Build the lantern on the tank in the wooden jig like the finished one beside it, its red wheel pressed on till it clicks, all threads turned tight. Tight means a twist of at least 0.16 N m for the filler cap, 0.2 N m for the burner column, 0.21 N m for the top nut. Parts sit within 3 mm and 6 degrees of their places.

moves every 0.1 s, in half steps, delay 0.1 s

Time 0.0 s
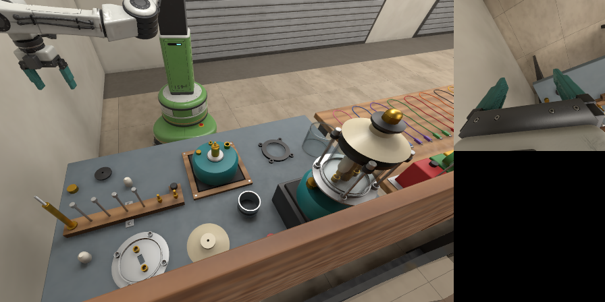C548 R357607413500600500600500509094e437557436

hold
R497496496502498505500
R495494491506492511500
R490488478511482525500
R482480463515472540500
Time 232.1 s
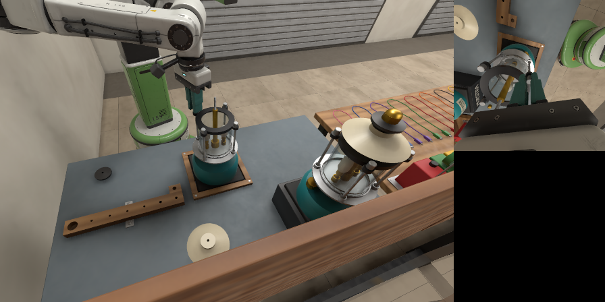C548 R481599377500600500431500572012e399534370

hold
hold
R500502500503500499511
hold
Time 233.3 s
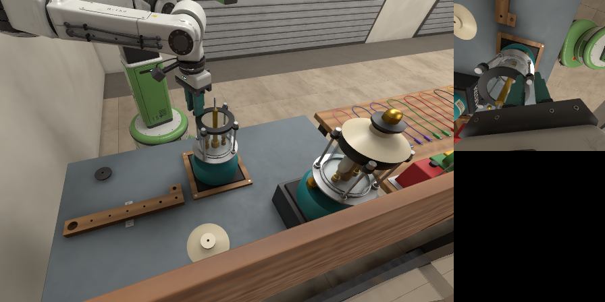C548 R482600376500600501431499572023e399535370

R498466499
R500442491
R504432478500500500535
R509452453
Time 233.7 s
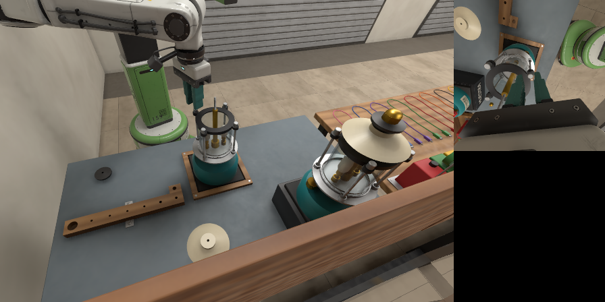C548 R482590374500600501431500572023e399529372

R511488430
R514528409
R516554395
R518568389
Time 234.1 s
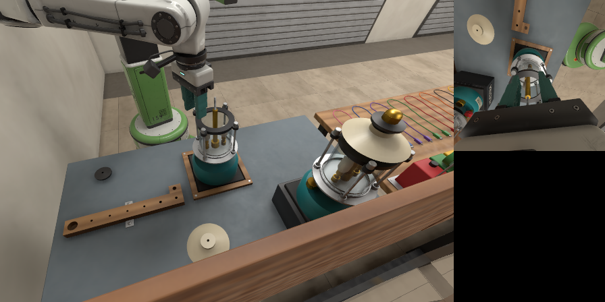C548 R485593356500600501431499572047e403533368

R517572389
R517572389e540554470
R518572389e544554472
R518572389e550554473
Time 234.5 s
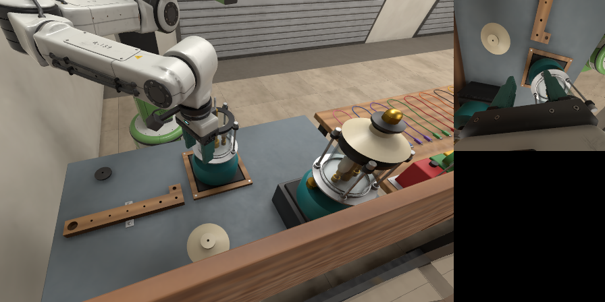C548 R488608333500600502431499572058e411544362

R517572389
R517576393
R516584399
R515594416
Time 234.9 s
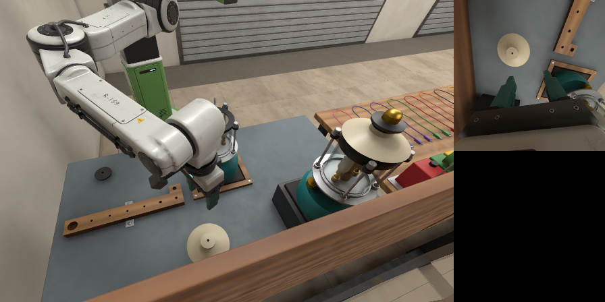C548 R491624311500600502431499572058e424555357

R512604437496500500500
R507598461
R504582478
R502558490
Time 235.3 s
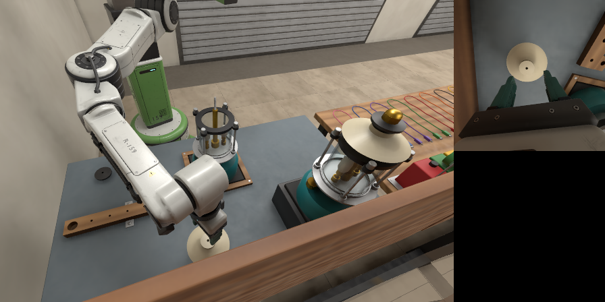C548 R493642302500600501431499572058e433564356

R501536498
R500516500
hold
hold
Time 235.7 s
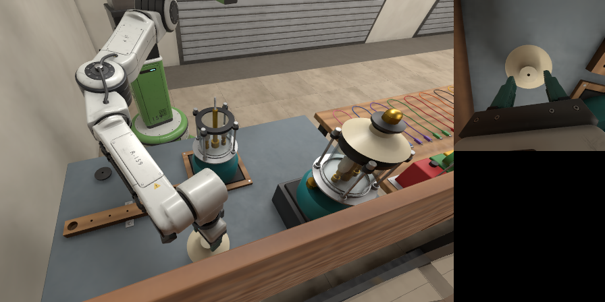C548 R493648301500600500431500572058e435569356

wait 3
R502506501500500500494
R502516501
R503528499
R501534498
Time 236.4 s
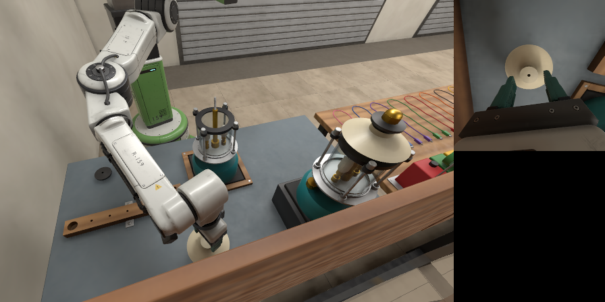C548 R493650301500600500431500572058e436570356

R500530500
R500518500
R500506500
hold
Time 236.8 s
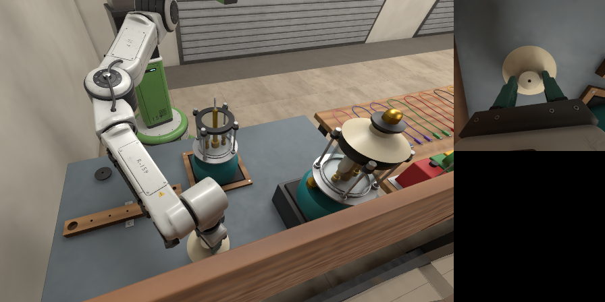C548 R494656301500600500431500572052e437574357

R499500502500500500494
hold
R500500500
hold
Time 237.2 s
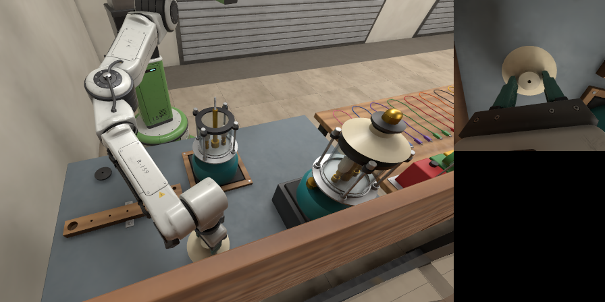C548 R493656301500600500431500572047e437574357

R500498500500500500494
hold
R500498500500500500494
hold
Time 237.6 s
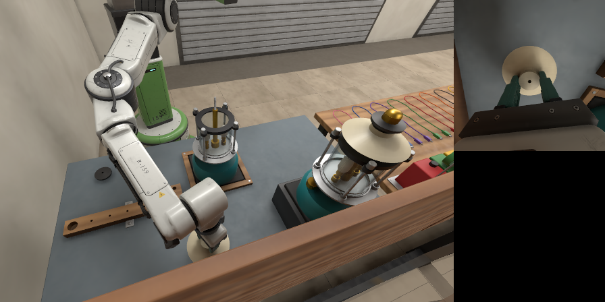C548 R493656301500600500431500573039e437574357

hold
hold
R499484502500500500494
R501464503
R500428504
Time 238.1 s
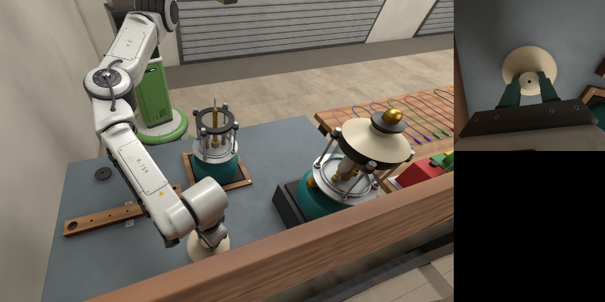C548 R494653301500600500431500572038e436572356

R500400509
R500380520
R501374531
R500374547
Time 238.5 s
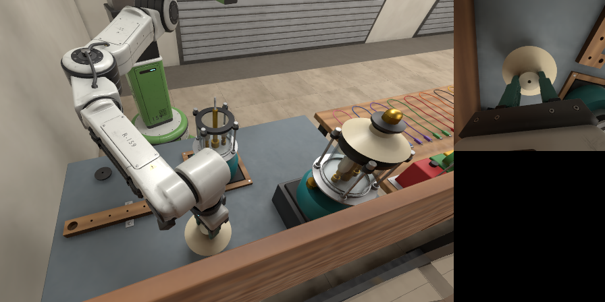C548 R494630305500600499431500572038e430558356

R502378558
R504386572
R504392581
R503398589e466444517
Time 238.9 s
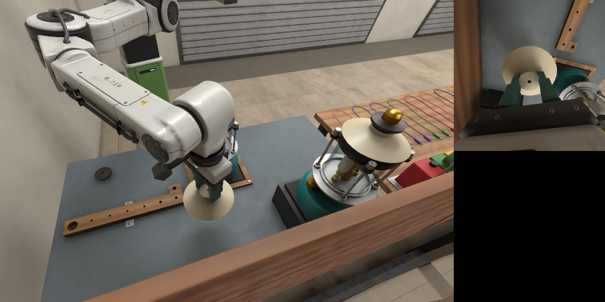C548 R494608317500600499431500572038e424547358

R504402595
R505404597
R504402597
R504404595
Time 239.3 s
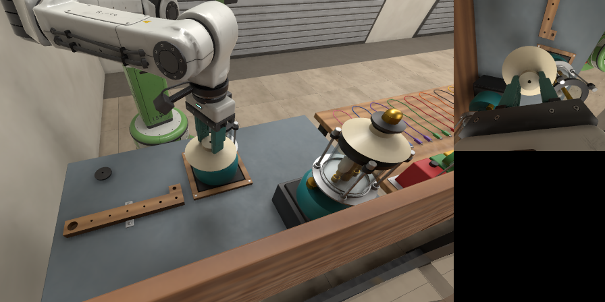C548 R495586339500600499431500572038e416531363

R504404595
R505410593
R504420590
R504450581
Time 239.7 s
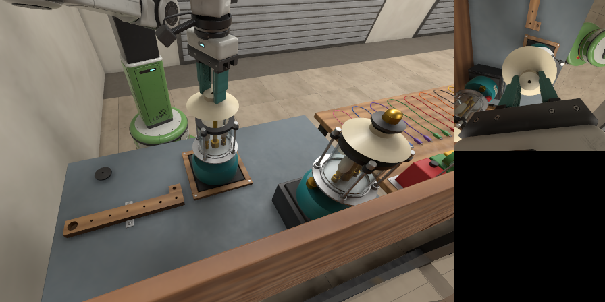C548 R496567358500600499431500572038e414519368

R504484568
R502524547
R502552529e499528488
R500552513
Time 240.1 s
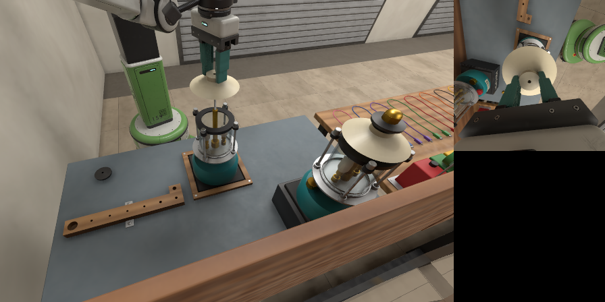C548 R496570369500600500431500573038e414519368

R502534505
R502514501
hold
hold
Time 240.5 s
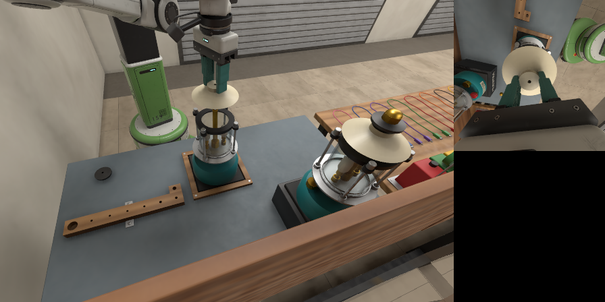C548 R496575369500600500431500572038e414521367

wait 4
R500512500
R500524500
R499528502
R499526502
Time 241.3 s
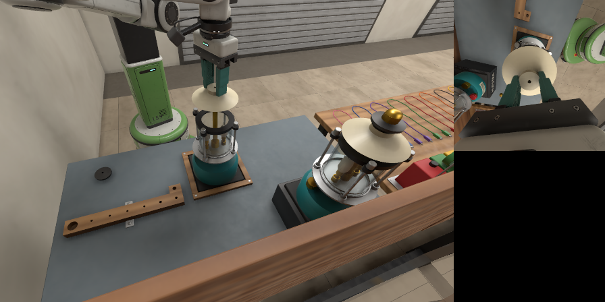C548 R496578369500600500431500573038e414523366

R498528499
R500530500
R500534500
R500536500
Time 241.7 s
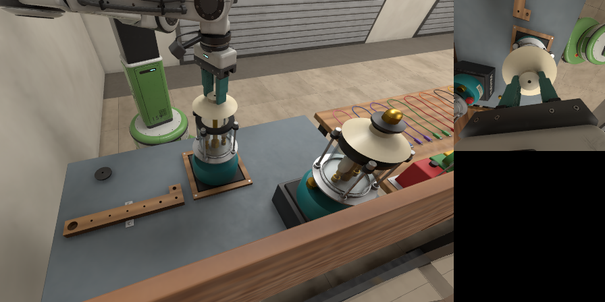C548 R496585369500600500431500572038e414527365

R499530502
R499522502
R500512500
hold
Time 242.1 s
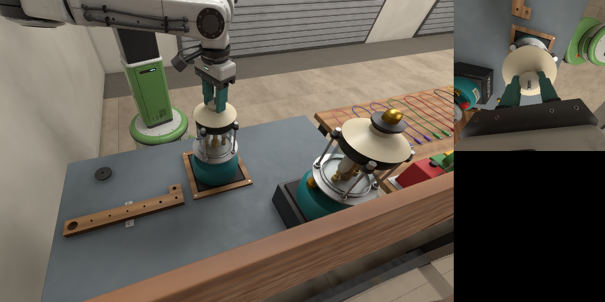C548 R496590369500600500431500572038e414529364

hold
R500502500500500500514
hold
hold
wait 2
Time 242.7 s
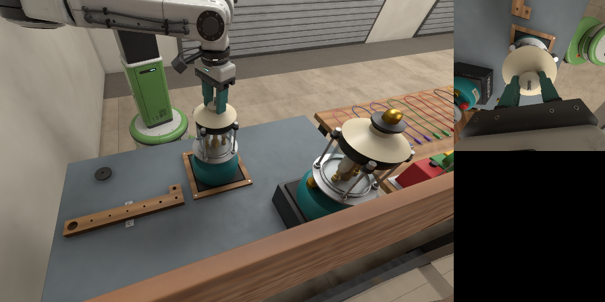C548 R496591369500600500431500572045e414529364

hold
hold
hold
R500484500
R498470499500500500520
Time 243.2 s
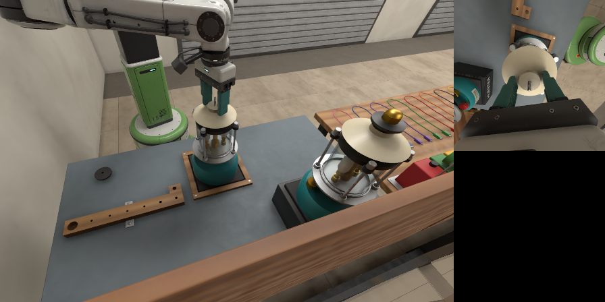C548 R496590369500600500431500572052e414529364

R489454499
R477450498
R453472496
R432508495
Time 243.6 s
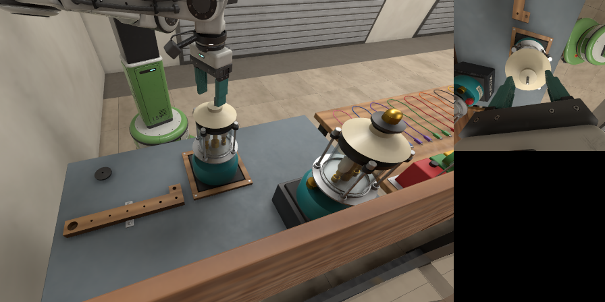C548 R493582369500600500431500572067e411525367

R411538492e413542535
R399556490e404552546
R391566491
R391566491
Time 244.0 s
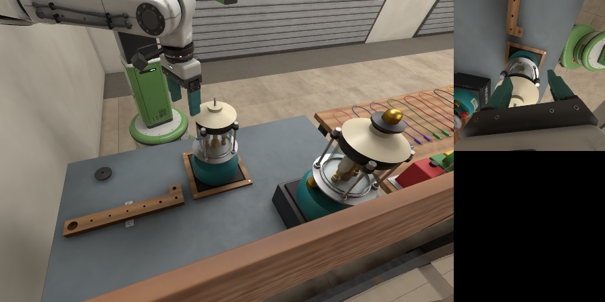C548 R471592367500600500431500572072e389534378

R391566491
R392564490
R391564491
R392566490
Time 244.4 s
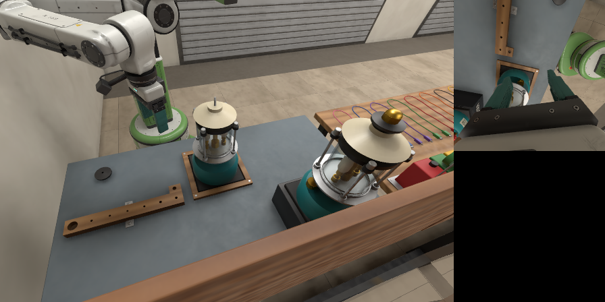C548 R448606364500600500431500572072e371544394

R392566490
R392566490
R391564491
R394564490
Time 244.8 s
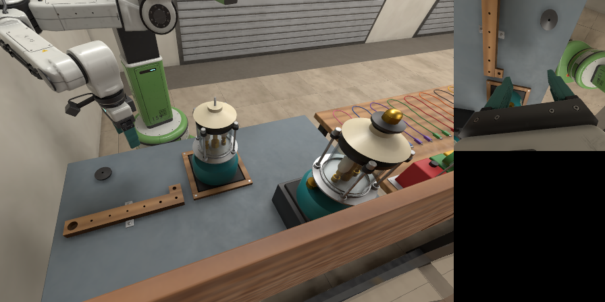C548 R425620362500600500431500572072e361553413

R392566490
R394568490
R407574492
R424582493
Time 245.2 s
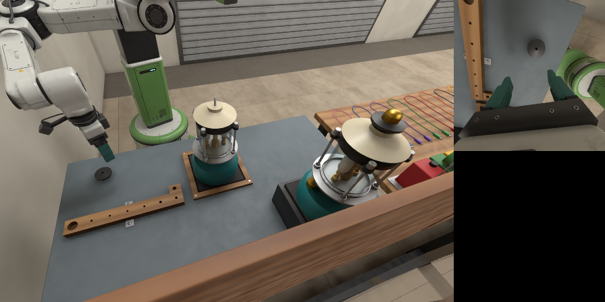C548 R404635360500600500431500572072e356560426

R450582494e500548520
R472570498e504548511
R491550500e505536503
R498532499e503518499
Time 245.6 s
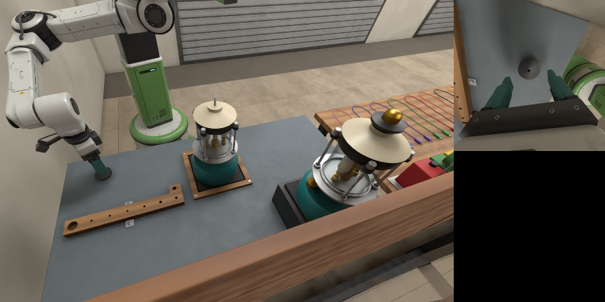C548 R397650360500600500431500572072e357569429

R500514500
hold
R500498500
hold
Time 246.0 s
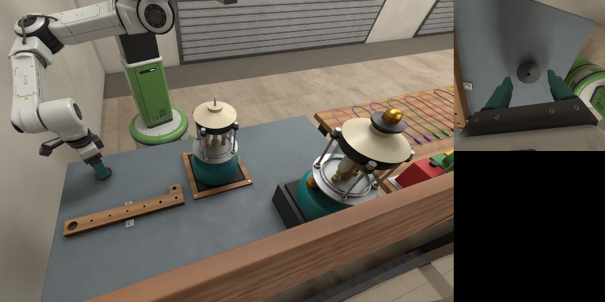C548 R397652360500600500431500572072e357570428

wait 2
R500508500500500500495
R501518498
R501530498
R501536498
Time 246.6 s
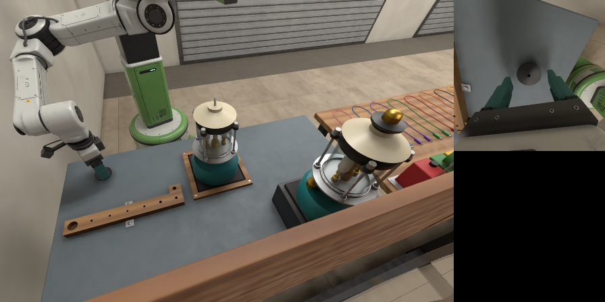C548 R397655359500600500431500572072e358572428

R501532498
R500520500
hold
R500502500
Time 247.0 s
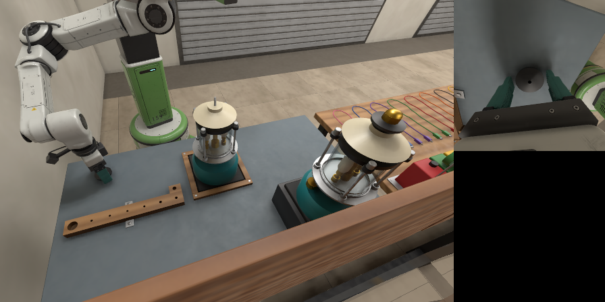C548 R397660359500600500431500572067e358575427

hold
R500500500500500500495
hold
hold
R500500500500500500495
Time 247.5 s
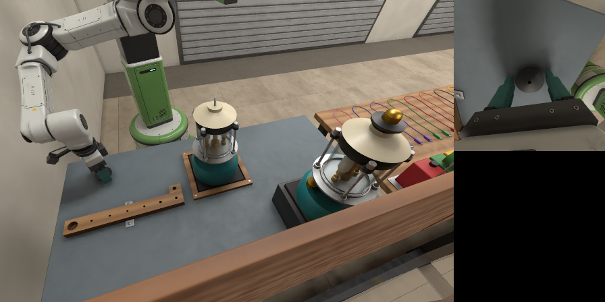C548 R397660359500600500431500572062e358575427

R500500500500500500495
R500500500500500500495
R500498500500500500495
R500498500500500500495
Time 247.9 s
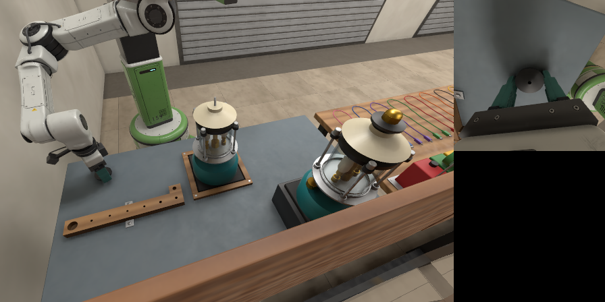C548 R397660359500600500431500572052e358575427

R500500500500500500495
R500500500
R500500500500500500495
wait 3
R500484500
R504466502
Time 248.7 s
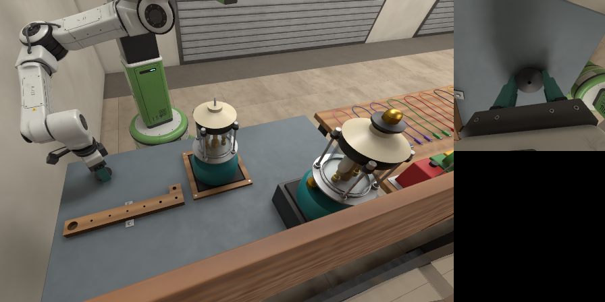C548 R397660359500600500431500572051e358574427

R519438502
R538418504
R565410506
R586414509
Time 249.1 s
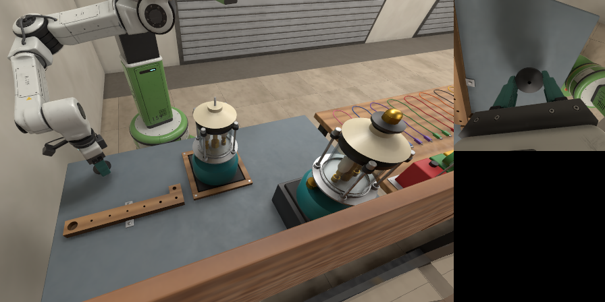C548 R402646360500600500431500573051e357566425

R600418509
R600418509e517472440
R601418511e521470435
R601418511
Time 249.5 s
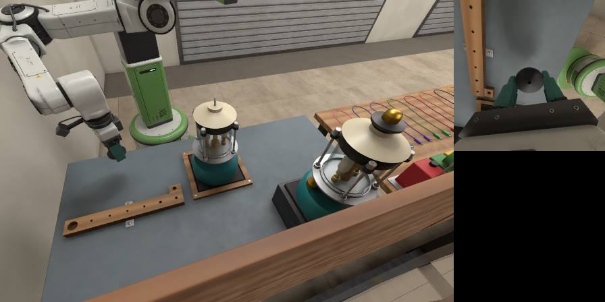C548 R422629362500600500431500573051e361558413

R600418509
R600418509
R599418511
R601418511
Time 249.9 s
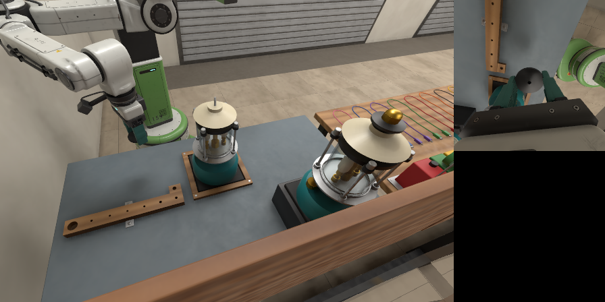C548 R443612364500600500431500573051e370548395

R600418509
R600418509
R600418509
R600418509
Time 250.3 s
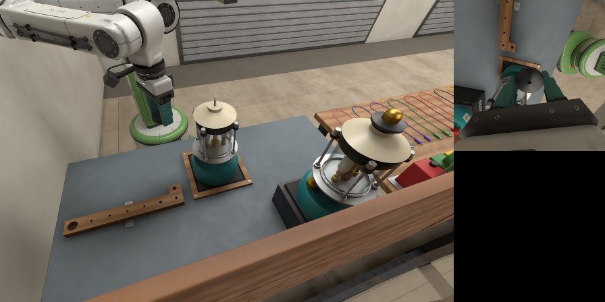C548 R464594366499600500431500573051e386536379

R599420511
R597422510
R586430509
R574446508
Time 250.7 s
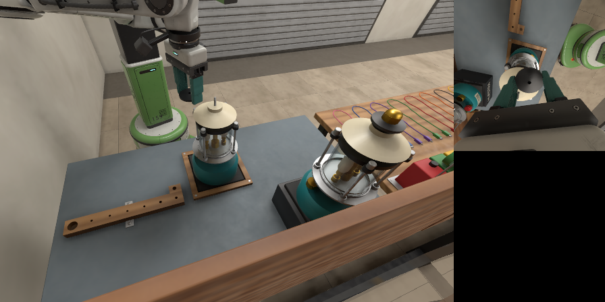C548 R485578368499600500431499572051e405524370

R555478506
R540508503
R522522501
R509522500
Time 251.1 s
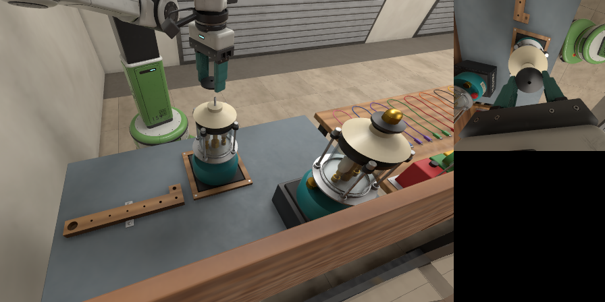C548 R496575369500600500431500572051e414522367

R500514500
hold
hold
hold
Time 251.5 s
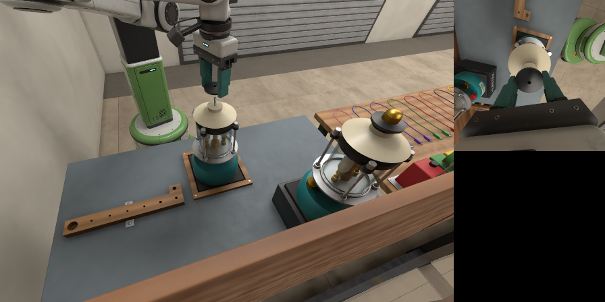C548 R496577369500600500431500572051e414523366

R500500500
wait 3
R499508502
R500518500e501516494
R500524500
R500524500
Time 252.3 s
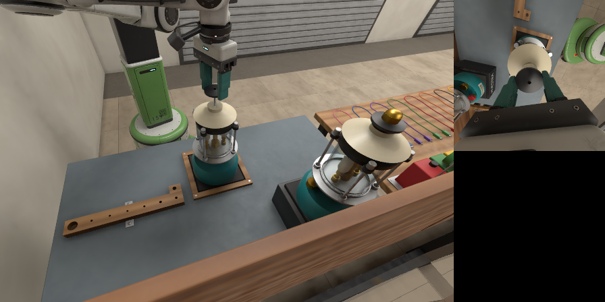C548 R496580369500600500431500573051e414524366

R499526502
R500530500
R500528500
R500522500
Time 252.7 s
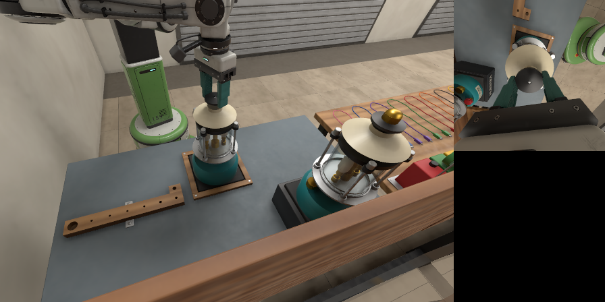C548 R496586369500600500431500572051e414527365

R500512500
hold
hold
R499502502500500500515
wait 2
